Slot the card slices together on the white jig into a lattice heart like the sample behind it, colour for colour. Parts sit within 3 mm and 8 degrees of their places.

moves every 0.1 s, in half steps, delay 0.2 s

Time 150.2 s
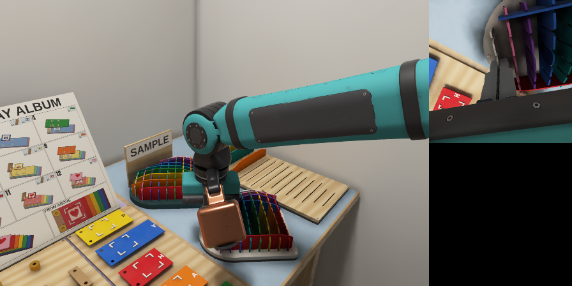C526 R504616383500600500600500507001

hold
R503496496
R503496496
hold
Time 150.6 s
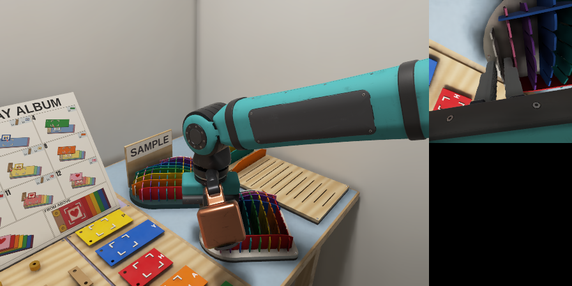C526 R504616383501600500600499507012

hold
R502484499
R501468497
R503434496
R503414501500504500500
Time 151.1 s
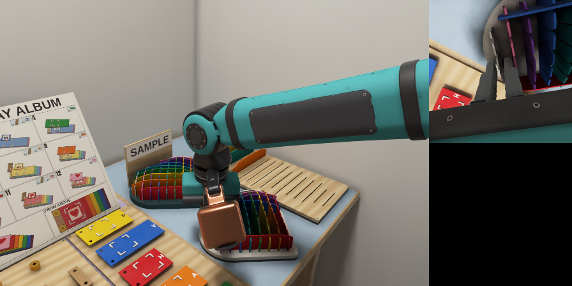C526 R504615383501600500600499507012

R505414536500514500500
R509438577500526500500
R510468614500536500500
R512488629502542499500
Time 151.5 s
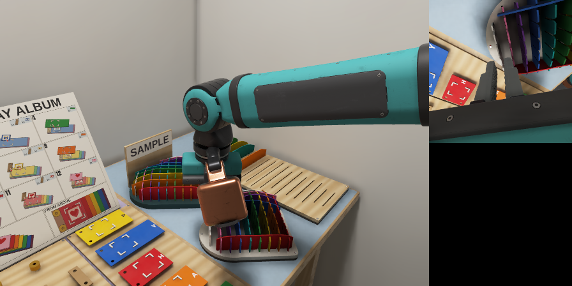C526 R505601385500600500600500502012

R514498633502544499500
R514502633502544499500
R514502633503544501500
R512502634503544501500
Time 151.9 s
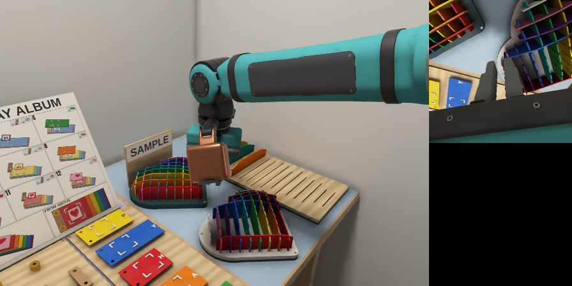C526 R506599408501600499597499477012

R512500634503544501500
R512502634502544499500
R512506625502540499500
R511512612502536499500
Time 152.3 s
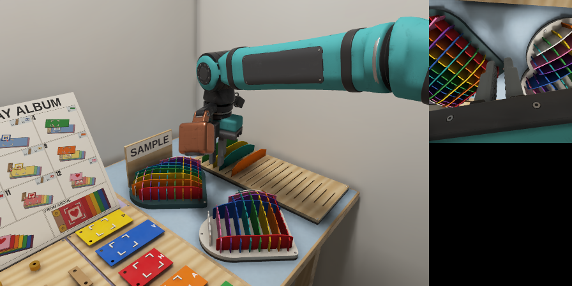C526 R508600432500600500588499452012

R509520577503524501500
R505524540503514501500
R504516512
R503506501
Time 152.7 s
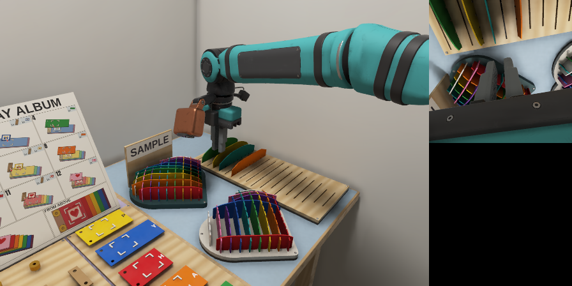C526 R510603450501600499576499435012

hold
hold
hold
R501506497
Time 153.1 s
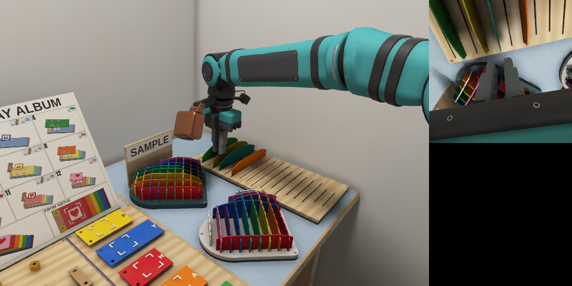C526 R510605451501600500575500434012

R501518497
R502538499
R502552499
R502558499
R502552499
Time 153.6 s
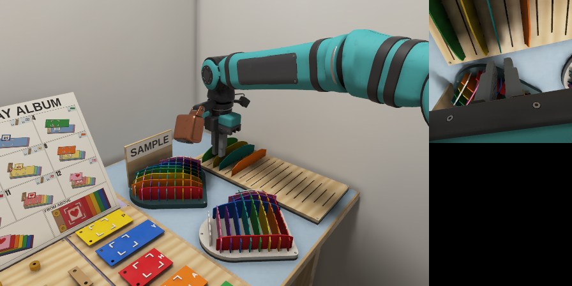C526 R510609451501600500576500434012

R503540496
R504526498
R503514496
hold
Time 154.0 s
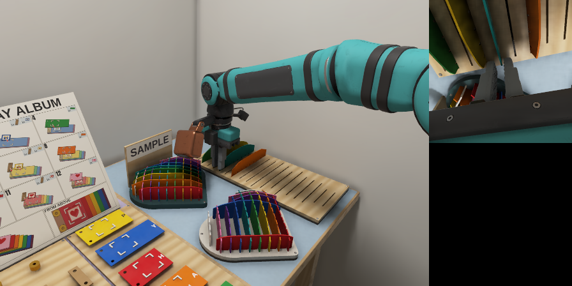C526 R510619451501600500576500434012

hold
hold
R502496499500500500488
hold
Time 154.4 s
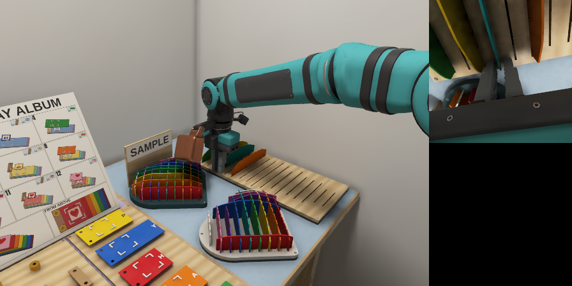C526 R510620451501600500576500434012

hold
hold
hold
hold
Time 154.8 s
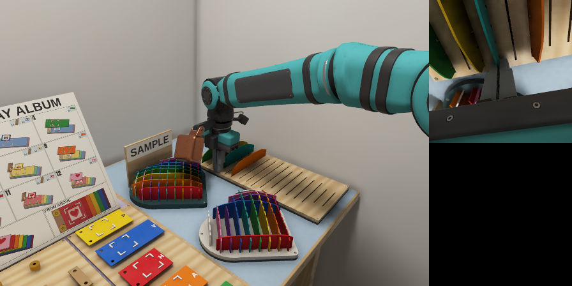C526 R510620451501600500576500434001

R502484499
R502466499
R502432499
R502406495
R498390479500508500500
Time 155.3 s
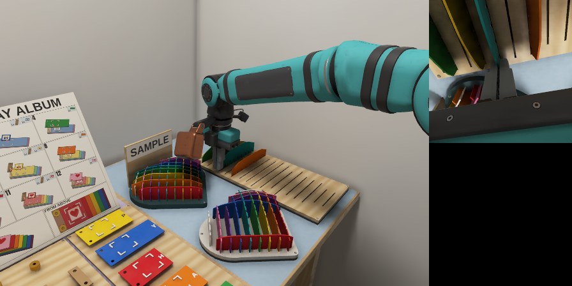C526 R510615451501600500576500434001

R494396454500516500500
R489428422500530500500
R486464397500538500500
R482490380500544500500
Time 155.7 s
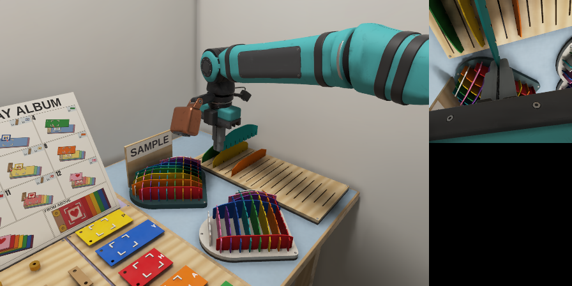C526 R509598445501600500570500428001

R481498374500546500500
R481498374501546502500
R482498376501546502500
R482498376501546502500
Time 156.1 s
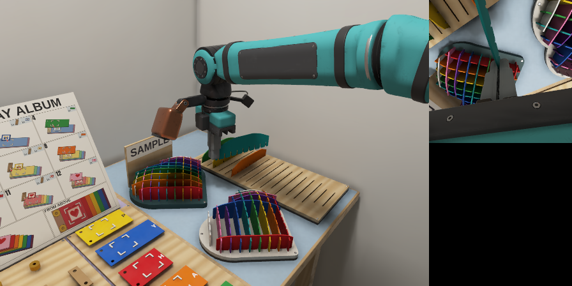C526 R505597423501600501547500412001

R481500379498546501500
R482506385498544501500
R486514397498538501500
R490522426500526500500
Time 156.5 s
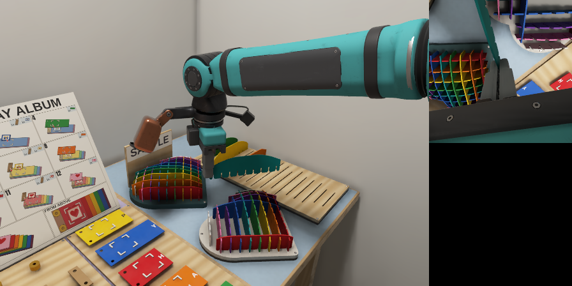C526 R502598402501600500520500402001

R496526457500514500500
R499518485
R500508496
hold
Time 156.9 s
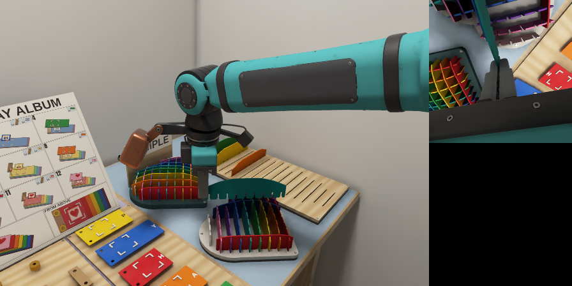C526 R500602392501600501507500400001

hold
R504510498
R504526498499502503500
R504546498
R504556498
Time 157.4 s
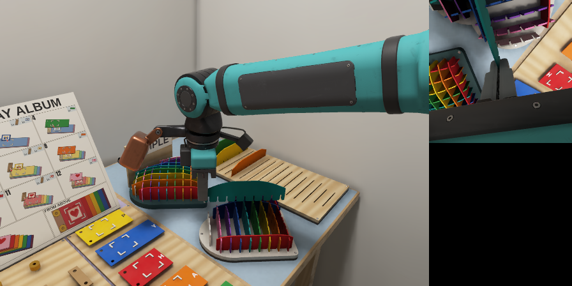C526 R500603392501600500508500400001

R503556496500500500500
R501546497
R501534497
R502526499
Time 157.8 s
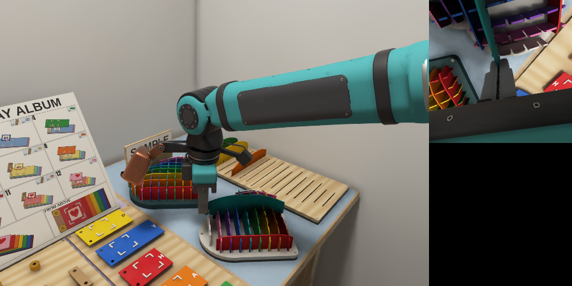C526 R500613392500600500507500400001

R502516499
hold
hold
hold
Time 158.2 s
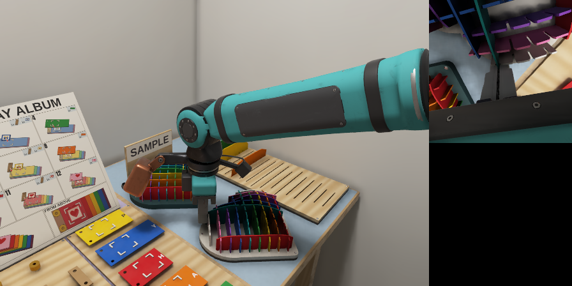C526 R500618392500600500507500400001

hold
R502498499500500500511
hold
hold
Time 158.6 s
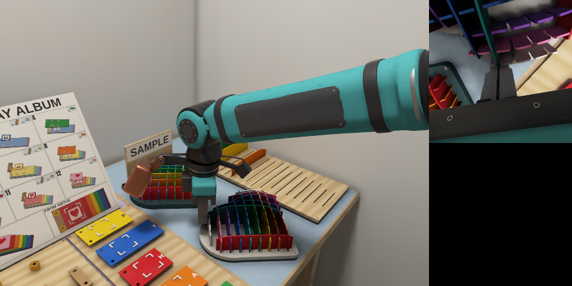C526 R500618392500600500507500400003

hold
hold
hold
R501486497
R501472497
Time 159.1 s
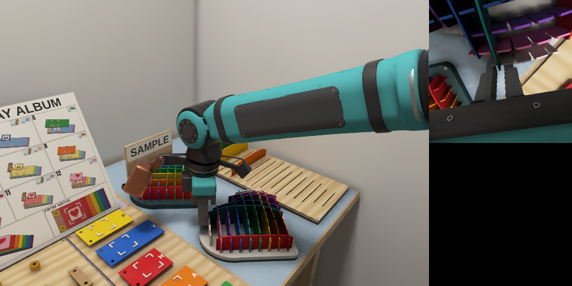C526 R500618392501600500507500400012

R499444498
R498420501
R495406521500494500500
R496412543500484500500
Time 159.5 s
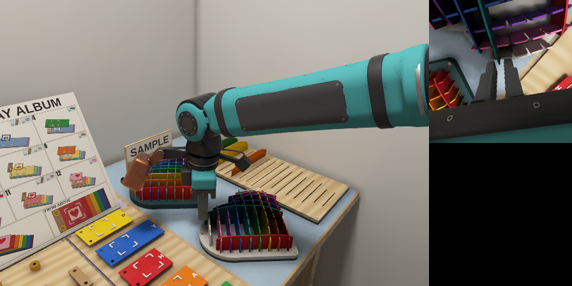C526 R500611392500600500507500400012

R496442579500474500500
R496472604500466500500
R497494619500462500500
R497500624500460500500
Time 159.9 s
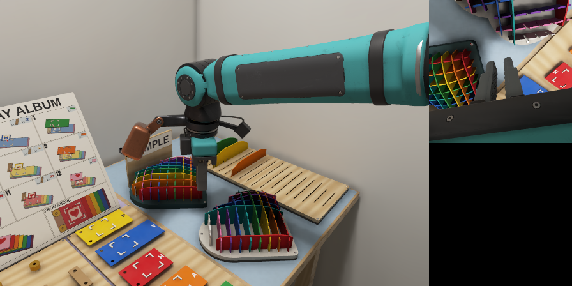C526 R499599404500600500520500402012

R497500624502460499500
R497500624502460499500
R497502624502460499500
R500500624500460500500
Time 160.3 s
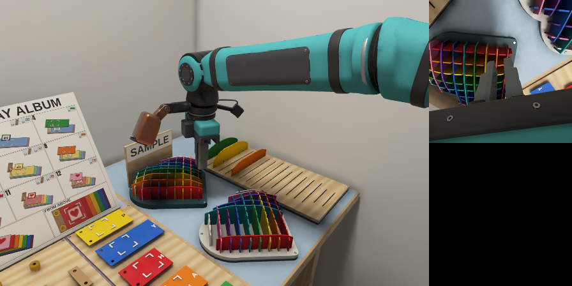C526 R498599426500600500544500410012

R497500624501460502500
R498502621501462502500
R498506612502464499500
R498512596502470499500
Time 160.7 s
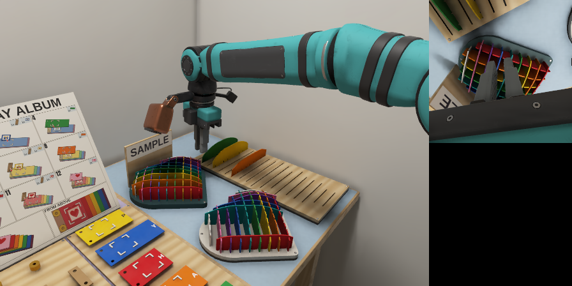C526 R497600448500600499565500424012

R500518564502480499500
R501522531502490499500
R502514508502496499500
hold
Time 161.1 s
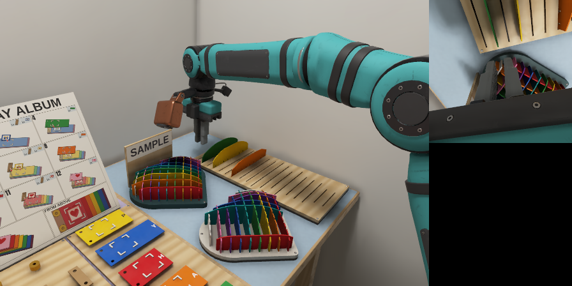C526 R497603462500600500575499434012

R502500499
hold
hold
R502506499
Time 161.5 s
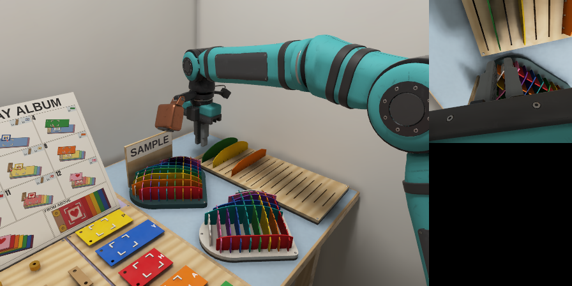C526 R497605462501600500576500434012

R502516499
R502536499
R502550499
R502558499499500503500
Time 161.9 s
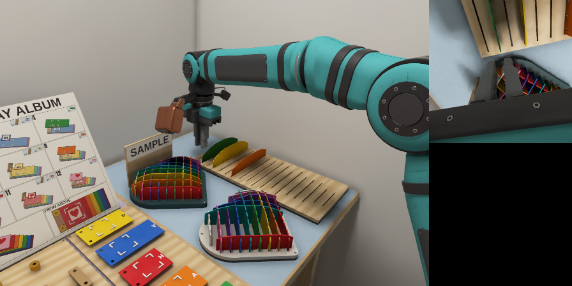C526 R497608462501600500575500434012

R502554499
R503542496
R503528496
R501514497
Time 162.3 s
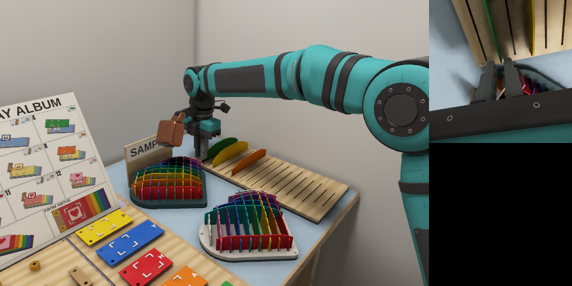C526 R497618462500600500575500434012

R502504499
hold
R502496499502500499488
hold
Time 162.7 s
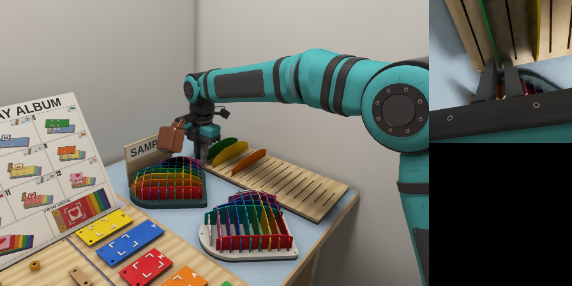C526 R497620462500600500575500434012

hold
hold
hold
hold
R502484499
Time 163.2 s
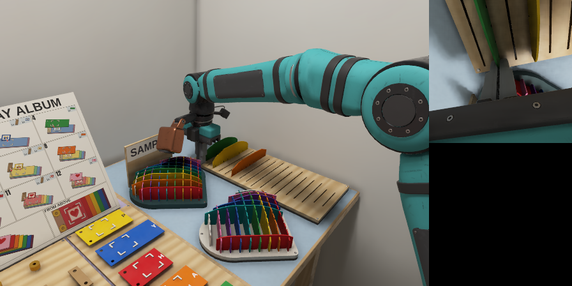C526 R497620462500600500575500434001

R502466499
R502434499
R502408495
R502392478500506500500
R504394455500512500500
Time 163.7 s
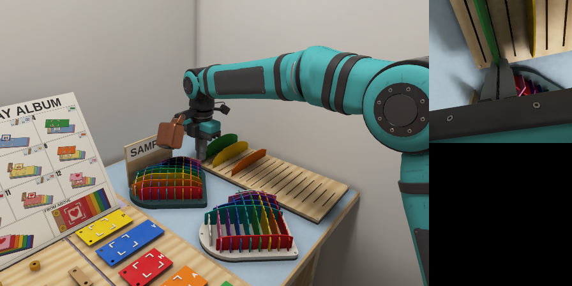C526 R497613463500600500575500434001

R505424420500524500500
R508458390500532500500
R508488369500538500500
R508498365500540500500
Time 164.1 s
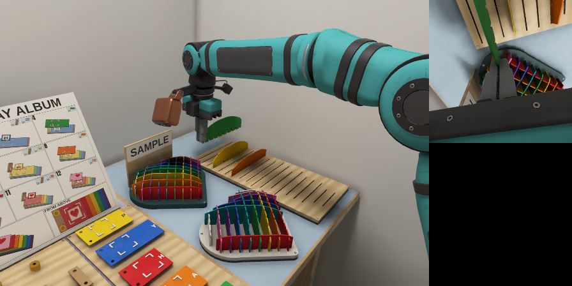C526 R497597454500600500569500428001

R508500365500540500500
R508498365498540501500
R510498364498540501500
R508498365498538501500
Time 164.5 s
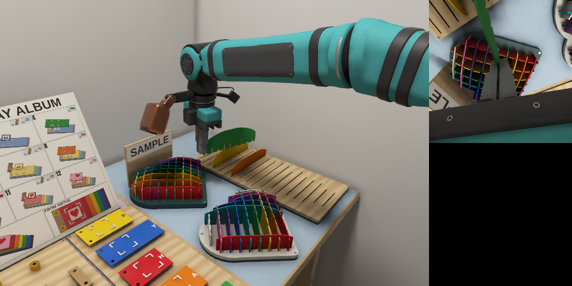C526 R498597430501600501549500413001

R508498365500538500500
R509500367500538500500
R508506374500538500500
R507514388498532501500
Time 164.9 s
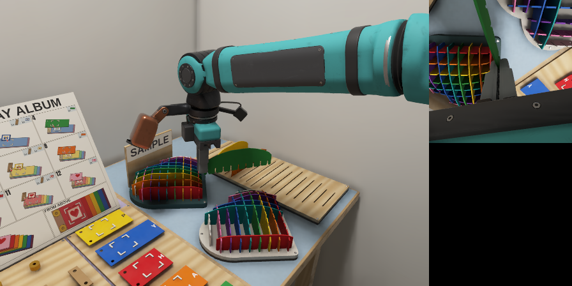C526 R499597406501600500527500404001

R505522423498522501500
R504524457498512501500
R503518485
hold
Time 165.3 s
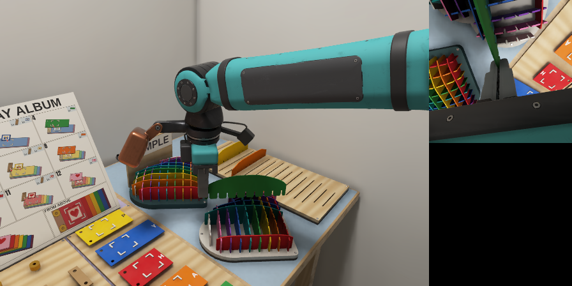C526 R500600388501600500509500400001

hold
hold
R504510498501500502500
R504526498
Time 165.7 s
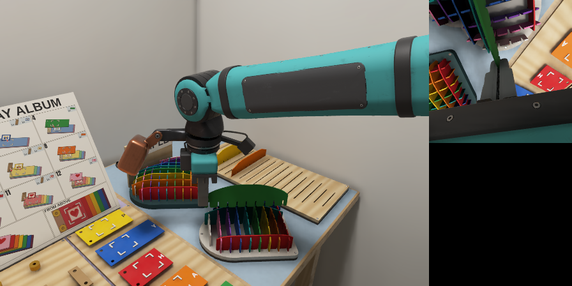C526 R500602387501600500507500400001

R505546497
R504558498
R504556498
R501548497
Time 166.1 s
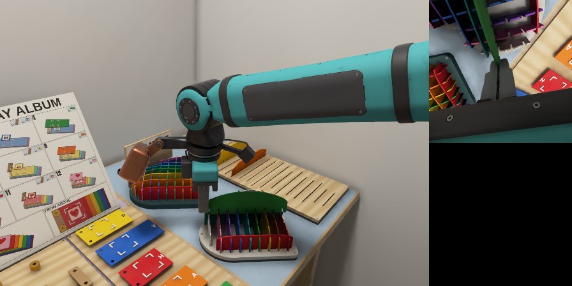C526 R501609387500600500507500400001

R501534497
R501526497
R502514499
hold
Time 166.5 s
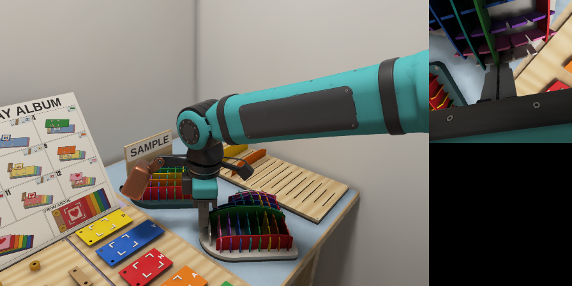C526 R501617387500600500507500400001

hold
R502498499500500500511
hold
hold
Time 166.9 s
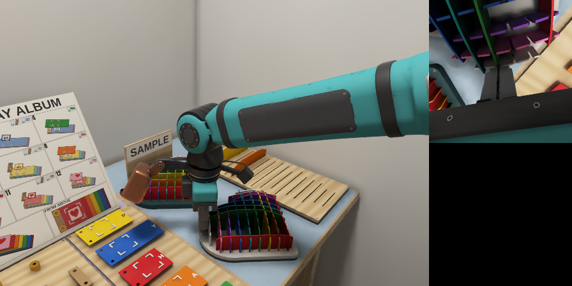C526 R501618387500600500507500400012

hold
R501484497
R501466497
R499434498
R497410504
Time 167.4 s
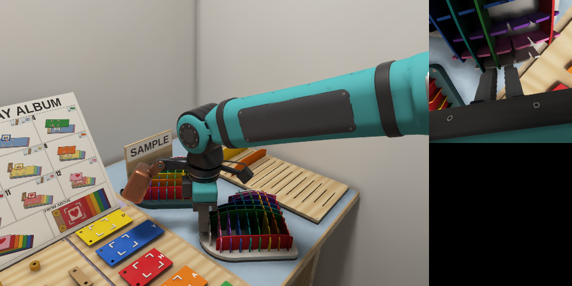C526 R501617387500600500507500400012

R499406532500490500500
R503422566500478500500
R508454602500466500500
R511480621500458500500
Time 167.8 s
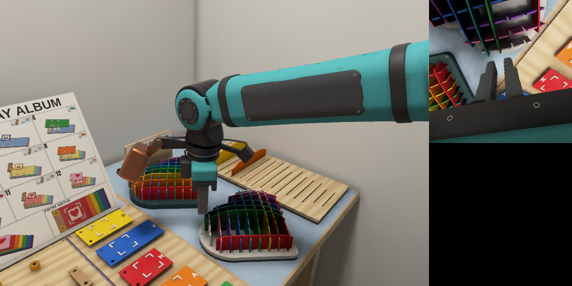C526 R500603390500600500510500401012

R513496631500456500500
R514502635502454499500
R514502635502456499500
R514500635502456499500
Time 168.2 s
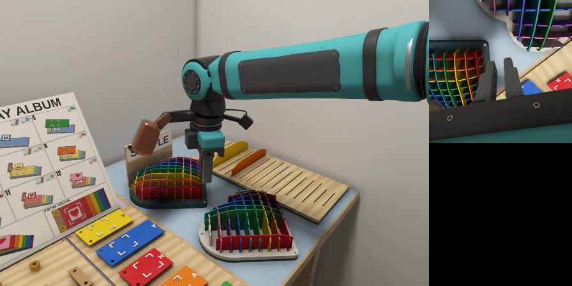C526 R502599411500600499535500406012

R514500633502456499500
R513502631502456499500
R513506624502458499500
R511510612500462500500
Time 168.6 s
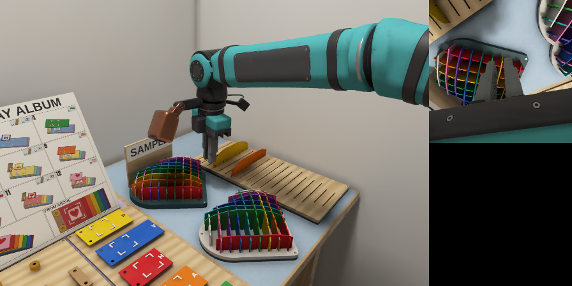C526 R504600439500600500562500422012

R509518577500474500500
R505524540502486499500
R504518512
hold
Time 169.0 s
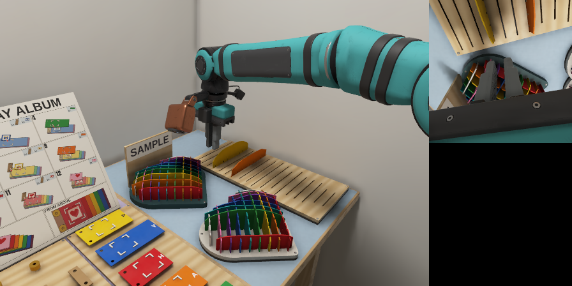C526 R505603454500600499575499434012

hold
hold
R501506497
R501516497
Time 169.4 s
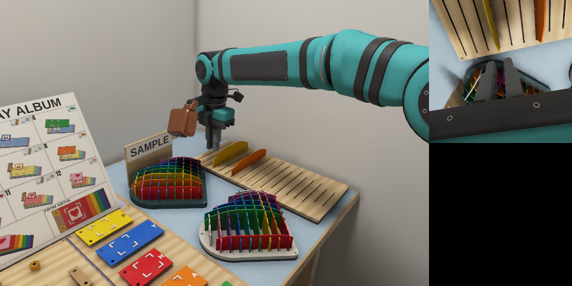C526 R506604455501600500576500435012

R502536499
R502552499
R502558499
R503554496
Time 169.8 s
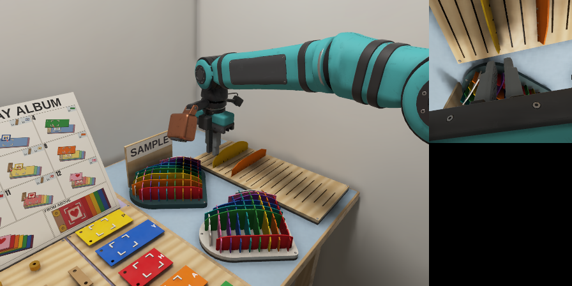C526 R506610455501600500576500435012

R502540499501500502500
R502528499
R502514499
hold
